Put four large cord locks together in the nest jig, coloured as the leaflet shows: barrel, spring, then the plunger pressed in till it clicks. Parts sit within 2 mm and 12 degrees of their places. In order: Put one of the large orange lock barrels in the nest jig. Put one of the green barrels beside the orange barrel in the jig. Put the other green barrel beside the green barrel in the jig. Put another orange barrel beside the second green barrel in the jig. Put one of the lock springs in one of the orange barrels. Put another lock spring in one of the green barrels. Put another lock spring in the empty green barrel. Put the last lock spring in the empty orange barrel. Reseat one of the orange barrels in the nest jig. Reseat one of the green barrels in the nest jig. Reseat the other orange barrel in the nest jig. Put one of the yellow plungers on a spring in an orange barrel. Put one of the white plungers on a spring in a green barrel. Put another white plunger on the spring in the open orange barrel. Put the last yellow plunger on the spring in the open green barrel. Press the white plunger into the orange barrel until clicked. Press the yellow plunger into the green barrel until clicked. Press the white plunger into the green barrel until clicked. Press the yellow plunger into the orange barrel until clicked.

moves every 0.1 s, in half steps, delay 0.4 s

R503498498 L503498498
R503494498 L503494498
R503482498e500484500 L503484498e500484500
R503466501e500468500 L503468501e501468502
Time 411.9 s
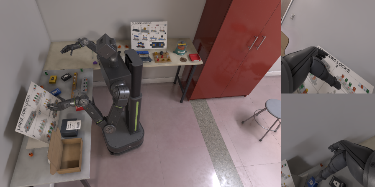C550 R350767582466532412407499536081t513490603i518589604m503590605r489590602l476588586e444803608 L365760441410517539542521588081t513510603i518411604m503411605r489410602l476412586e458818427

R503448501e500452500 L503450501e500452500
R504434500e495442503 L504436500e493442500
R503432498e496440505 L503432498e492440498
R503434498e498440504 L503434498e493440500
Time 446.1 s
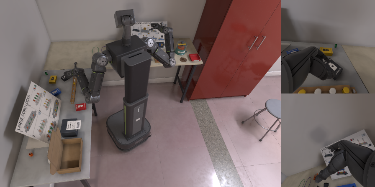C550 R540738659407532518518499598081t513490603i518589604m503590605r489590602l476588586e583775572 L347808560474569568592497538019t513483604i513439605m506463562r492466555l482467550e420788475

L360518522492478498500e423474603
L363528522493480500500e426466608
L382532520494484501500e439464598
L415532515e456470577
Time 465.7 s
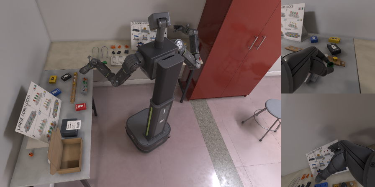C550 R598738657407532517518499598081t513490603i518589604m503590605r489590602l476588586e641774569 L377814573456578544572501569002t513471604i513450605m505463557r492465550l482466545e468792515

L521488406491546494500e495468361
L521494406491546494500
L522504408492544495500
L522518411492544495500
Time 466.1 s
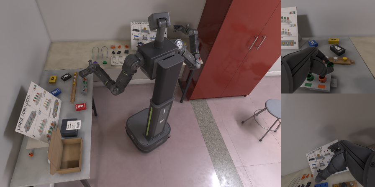C550 R598738657407532517518499598081t513490603i518589604m503590605r489590602l476588586e641774569 L380812560468581549586503551001t513470604i513450605m505463555r492464548l482465544e469792499

L520528426495536496500
L514536447t501492498i501507498
L507532470499510498500t501495499i501505499m500500501l500501500
L503524486t501496499i501504499m500500502r500501501l501501501
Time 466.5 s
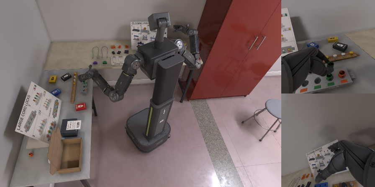C550 R598738656407532517517499598081t513490603i518589604m503590605r489590602l476588586e641774569 L385811543486585551597502525001t513470604i513450605m505463553r492464547l482465543e469785472

Lt501495499m500500503r500501502l501501502
L502506499
Lm500500502r500501502
hold
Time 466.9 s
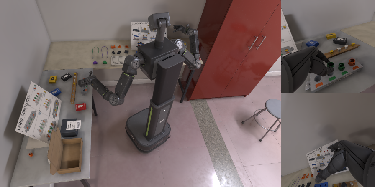C550 R598738656407532517518499598081t513490603i518589604m503590605r489590602l476588586e641774569 L388816535493586551599500512002t513471605i513450605m505463553r492464547l482465543e471781465

hold
hold
hold
hold
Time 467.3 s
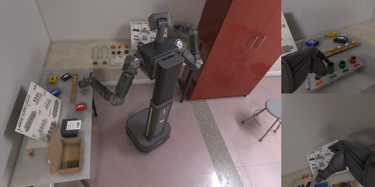C550 R598738656407532517518499598081t513490603i518589604m503590605r489590602l476588586e641774569 L388817534494586551599500512002t513471605i514450605m505463557r492466550l482466545e471781465

L500500500
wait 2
L501504502503496498500
L504506502504492495500
L504508502
L501508502503496498500
L501506502507498500500
L499504503510500501500
L502504499521500503500
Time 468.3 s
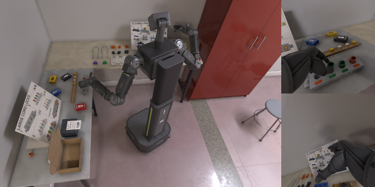C550 R598738656407532517518499598081t513490603i518589604m503590605r489590602l476588586e641774569 L388818535494585552599499514002t513471605i514450605m505463557r492466550l482466545e471782466

L501506494529500505500
L503508489534500505500
L501510487534500505500
L501512490
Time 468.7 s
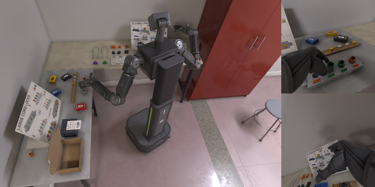C550 R598738656407532517518499598081t513490603i518589604m503590605r489590602l476588586e641774569 L388819535493582556599498515002t513471605i514450605m505463557r492466550l482466545e473783466

L500510493
hold
L501502497
hold
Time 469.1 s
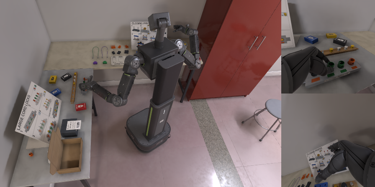C550 R598738656407532517518499598081t513490603i518589604m503590605r489590602l476588586e641774569 L388820534491571570599498515002t513471605i514450605m505463557r492466550l482466545e476783464

hold
L500500500
hold
Lt501497499i500502499
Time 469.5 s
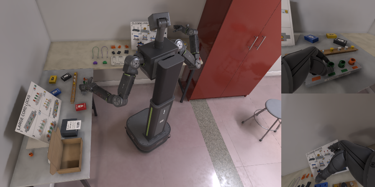C550 R598738656407532517518499598081t513490603i518589604m503590605r489590602l476588586e641774569 L388821534491570571599498515002t513471605i514450605m505463557r492466550l482466545e477783463

L500502500t499500500i500501500
Lt500501500i500499500
Lt500502500i500498500
Lt500502500i500498500
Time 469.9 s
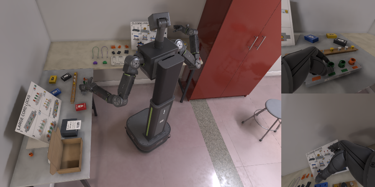C550 R598738656407532517518499598081t513490603i518589604m503590605r489590602l476588586e641774569 L388821534491570571599498515002t513471605i514449605m505463557r492466550l482466545e477783464

Lt500503500i500497500
Lt500509500i500492500m500500502r500500502l500500501
Lt500509500i499492500l500502502
Ll500501503
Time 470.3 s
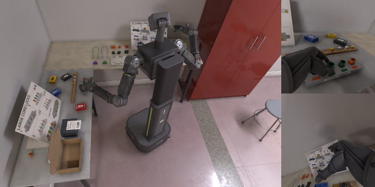C550 R598738656407532517518499598081t513490603i518589604m503590605r489590602l476588586e641774569 L388822534491570571599498515005t513473605i513447605m505463557r492466550l482466545e477783464

Lm500501504r500500502l500501502
hold
Lm500500502r500500502l500500501
Lm500500501l500500501
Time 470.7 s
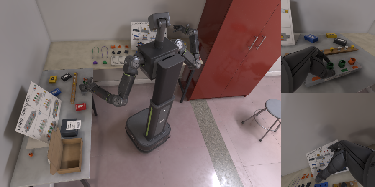C550 R598738656407532517518499598081t513490603i518589604m503590605r489590602l476588586e641774569 L388822534491570571599498515018t513481605i513440606m505463558r492466552l482467547e477783464

L502494499r500500502l500500501
L502486499l500500501
L503472501
L504456507500502500500e494490487
L516432521498512501500e481476477
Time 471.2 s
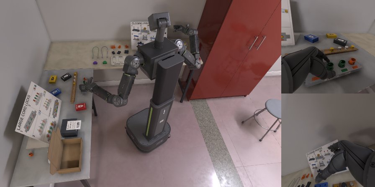C550 R598738656407532517518499598081t513490603i518589604m503590605r489590602l476588586e641774569 L388822534491570571599498515019t513482605i513439606m506464562r492466554l482467549e477783464

L526410538494524501500
L538398554490532504500
L546398566489536502500
L553402573489538502500
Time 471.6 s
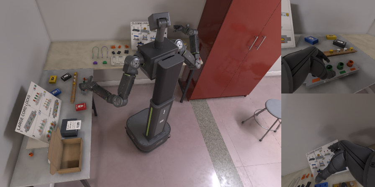C550 R598738656407532517518499598081t513490603i518589604m503590605r489590602l476588586e641774569 L389817535491570571599498514019t513483605i513439606m506464562r492466555l482467549e477782463

L556406578489538502500
L558408581488538503500
L561412582488538503500e419450513
L562414584489538502500
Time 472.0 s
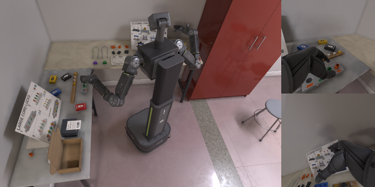C550 R598738656407532517518499598081t513490603i518589604m503590605r489590602l476588586e641774569 L395801543502573568600500498019t513483605i513439606m506464562r492466555l482467549e471776458

L562420584489538502500
L557428575491532501500
L548440565494524501500
L536456546
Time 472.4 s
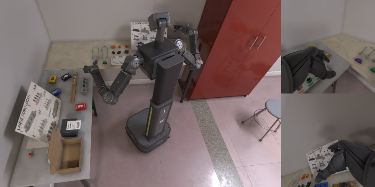C550 R598738656407532517518499598081t513490603i518589604m503590605r489590602l476588586e641775569 L406785558515579560597501475019t513483605i513439606m506464562r492466555l482467549e456767460

L525470532
L515482517
hold
hold
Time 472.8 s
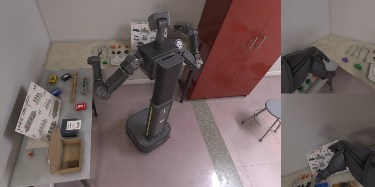C550 R598738657407532517518499598081t513490603i518589604m503590605r489590602l476588586e641774569 L415774569523581554592500461019t513483605i513439606m506464562r492466555l482467549e445760466

hold
hold
B499501500
B497502500
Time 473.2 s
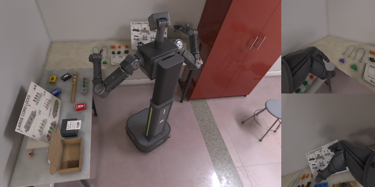C550 R598738656407532517518499598081t513490603i518589604m503590605r489590602l476588586e641774569 L417772571523581554592500460019t513483605i513439606m506464562r492466555l482467549e443760467

B493505500
B489508500
L501498494500500500500 B485511501
B481513501
B477516501
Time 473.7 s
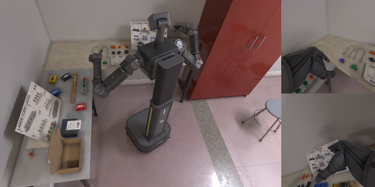C550 R598738656407532517518499598081t513490603i518589604m503590605r489590602l476588586e641774569 L417772571523581554592500460019t513483605i513439606m506464562r492466555l482467549e443760467

B473518501
B470521501
B467524501
B464526501
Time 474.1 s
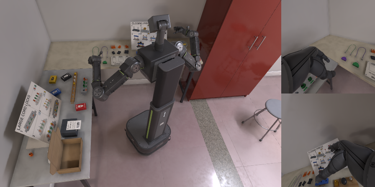C550 R597738646407532517517499598081t513490603i518589604m503590605r489590602l476588586e640775559 L416772561523581553592500460019t513483605i513439606m506464562r492466555l482467549e443760456

B460528501
B457530501
B454532502
B452534502
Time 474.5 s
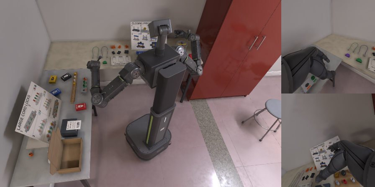C550 R597738630407532516517499599081t513490603i518589604m503590605r489590602l476588586e640775542 L416772544523581553592500460019t513483605i513439606m506464562r492466555l482467549e443760439

B449536502
B446538501
B444539502
B443540502
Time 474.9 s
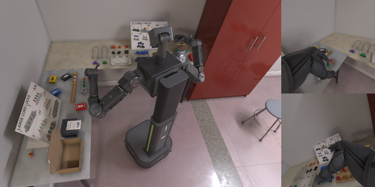C550 R596738607407532516517499599081t513490603i518589604m503590605r489590602l476588586e640775520 L416772520523581554592500461019t513483605i513439606m506464562r492466555l482467549e443760416

B441542502
B439543502
B438544502
B437544502
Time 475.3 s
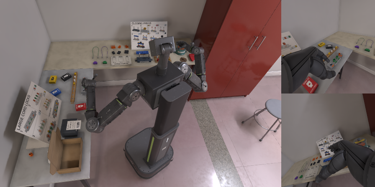C550 R595738579407532515516499599081t513490603i518589604m503590605r489590602l476588586e639775493 L415772491523581554592500461019t513483605i513439606m506464562r492466555l482467549e443760388

B436545502
B436545502
B436545502
B435545502
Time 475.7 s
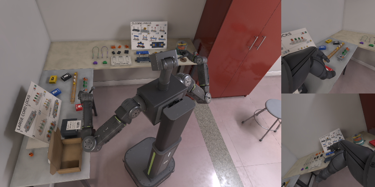C550 R594738548407532515516499599081t513490603i518589604m503590605r489590602l476588586e639774462 L415772459522581554592500462019t513483605i513439606m506464562r492466555l482467549e443760356

B435546502
B436546502
B436545502
B437544502
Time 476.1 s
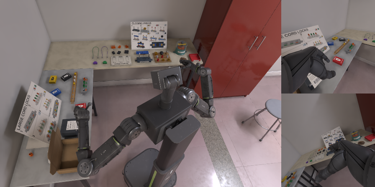C550 R593738516406532514515499599081t513490603i518589604m503590605r489590602l476588586e639774429 L415772426522581554593500462019t513483605i513439606m506464562r492466555l482467549e444760322

B438543502
B440542502
B441541502
B443540502
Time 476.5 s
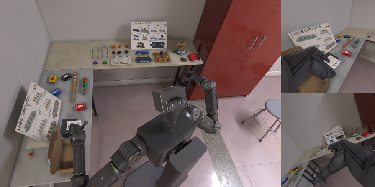C550 R593738483406532514514499599081t513490603i518589604m503590605r489590602l476588586e639774397 L415772392522581554593500463019t513483605i513439606m506464562r492466555l482467549e444760289

B445539502
B448537502
B450536502
B452534501
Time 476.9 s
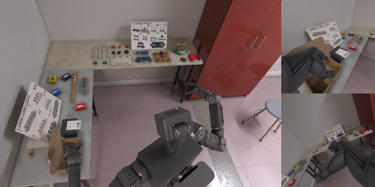C550 R593738453406532513514499599081t513490603i518589604m503590605r489590602l476588586e639774368 L415772361521581554593500463019t513483605i513439606m506464562r492466555l482467549e445760259

B455532501
B458529501
B461527502
B464525501
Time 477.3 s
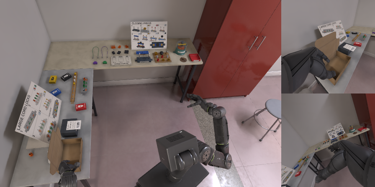C550 R593738428406532513513499599081t513490603i518589604m503590605r489590602l476588586e639774342 L415772335521581554593500464019t513483605i513439606m506464562r492466555l482467549e446760232

B468523501
B471520501
B474518501
B478515501
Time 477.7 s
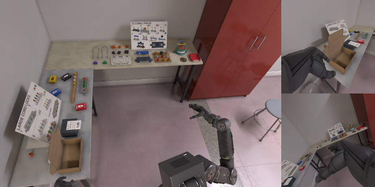C550 R593738410406532513513499599081t513490603i518589604m503590605r489590602l476588586e640774327 L416772316521581555593500464019t513483605i513439606m506464562r492466555l482467549e447760216

B482513500
B486510500
B490507500
B494504501
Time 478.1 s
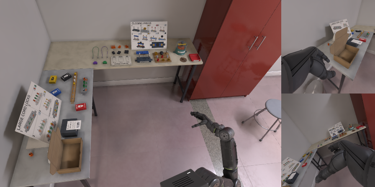C550 R593738394406532512513499599081t513490603i518589604m503590605r489590602l476588586e640774310 L416772300521581555593500465019t513483605i513439606m506464562r492466555l482467549e447760198

B499503500
B506507498
B515516495
B524527492
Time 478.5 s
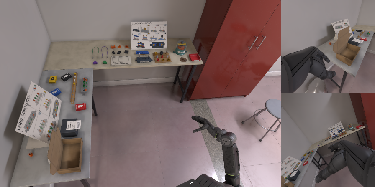C550 R593738389406532512513499599081t513490603i518589604m503590605r489590602l476588586e640774305 L416772295521581555594500465019t513483605i513439606m506464562r492466555l482467549e448760193

B532537489
B538544487
B541547486
B541547486
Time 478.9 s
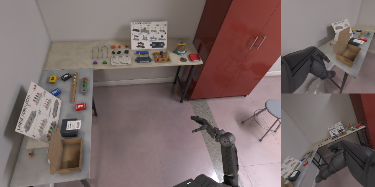C550 R589739389406532513514499599081t513490603i518589604m503590605r489590602l476588586e633774303 L411771297521581554593501463019t513483605i513439606m506464562r492466555l482467549e439760194

B539545487
B535539489
B528531491
B518521494
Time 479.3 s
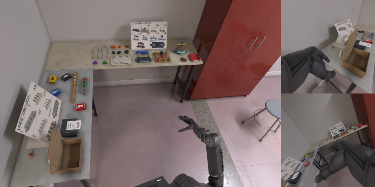C550 R567738389407532517518499598081t513490603i518589604m503590605r489590602l476588586e610774302 L385773304524581553592500460019t513483605i513439606m506464562r492466555l482467549e412760201

B508510497
hold
B500500500
B501501499
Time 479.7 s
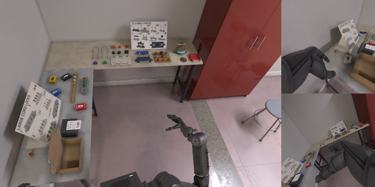C550 R552738391407533519520499598081t513490603i518589604m503590605r489590602l476588586e596775302 L369773310525581553591499457019t513483605i513439606m506464562r492466555l482467549e396760205

B502502499
B503503499
B504504499
B504505499
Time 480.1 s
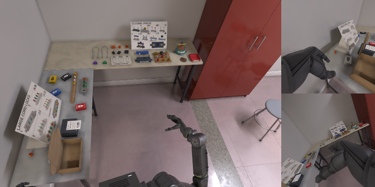C550 R553738390407532520521499598081t513490603i518589604m503590605r489590602l476588586e593775302 L370772311525581553590500457019t513483605i513439606m506464562r492466555l482467549e392760206

B504506499
B505506498
B506506498
B506506498
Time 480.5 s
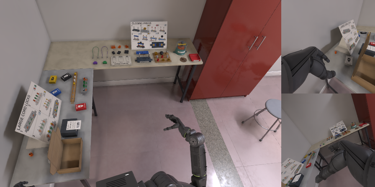C550 R550738391407532520521499598081t513490603i518589604m503590605r489590602l476588586e591774302 L367772312525581553590500457019t513483605i513439606m506464562r492466555l482467549e389760207

B506507498
B506508498
B507508498
B507508497
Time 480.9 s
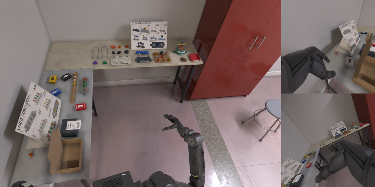C550 R548738391408532520521499598081t513490603i518589604m503590605r489590602l476588586e588774302 L364772313525581552590500456019t513483605i513439606m506464562r492466555l482467549e386760208

B507508497
B507509498
B508509498
B508509497
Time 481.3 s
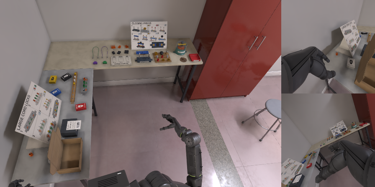C550 R545738391408532521522499598081t513490603i518589604m503590605r489590602l476588586e584774302 L360772314526581552590500456019t513483605i513439606m506464562r492466555l482467549e381760209

B507508497
B507508498
B507508498
B507508498
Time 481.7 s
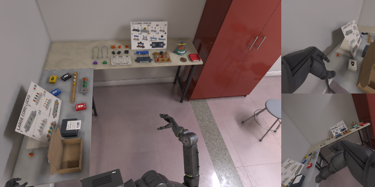C550 R541738392408532522523499597081t513490603i518589604m503590605r489590602l476588586e579774302 L356772316526581552589500455019t513483605i513439606m506464562r492466555l482467549e376760211

B506508497
B506507498
B506507498
B506506498
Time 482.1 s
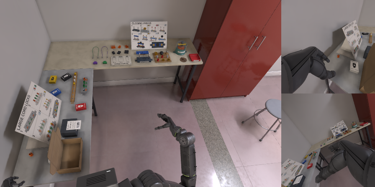C550 R538738392408532522523499597081t513490603i518589604m503590605r489590602l476588586e575774302 L352772318526581552589500455019t513483605i513439606m506464562r492466555l482467549e372760212

B505506498
B504505499
B504505499
B504504499
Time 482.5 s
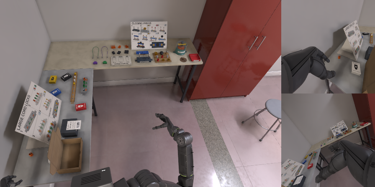C550 R535738392408532523524499597081t513490603i518589604m503590605r489590602l476588586e573774303 L349772319527581552589500454019t513483605i513439606m506464562r492466555l482467549e369760213

B503503499
B502502499
B501502499
hold
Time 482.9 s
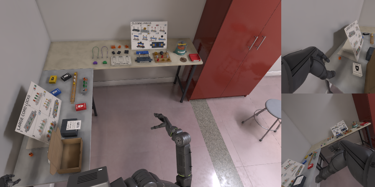C550 R532738393408532523524499597081t513490603i518589604m503590605r489590602l476588586e569774303 L346772320527581552589500454019t513483605i513439606m506464562r492466555l482467549e365760215

hold
hold
hold
hold
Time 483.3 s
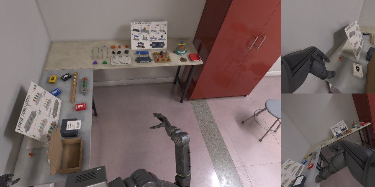C550 R532738393408532523525499597081t513490603i518589604m503590605r489590602l476588586e568774303 L345772321527581552589500454019t513483605i513439606m506464562r492466555l482467549e364760215

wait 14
L499506506
L495512515
L489526531
L481538545502502499500
L476554563
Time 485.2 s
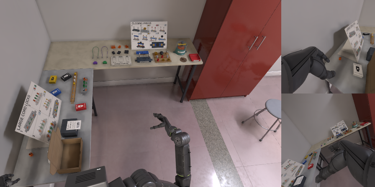C550 R532738393408532523525499597081t513490603i518589604m503590605r489590602l476588586e568774303 L345772321527581552589500454019t513483605i513439606m506464562r492466555l482467549e364760215

L470566576503504498500
L466574585504504500500
L467578590504504500500
L467580590504504500500
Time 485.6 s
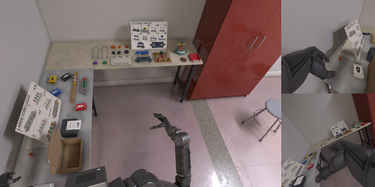C550 R532738393408532524525499597081t513490603i518589604m503590605r489590602l476588586e568774303 L343777326528581552588500453019t513483605i513439606m506464562r492466555l482467549e362762221

L467582590504504500500
L467582590504504500500
L467584587
L469586583503502501500
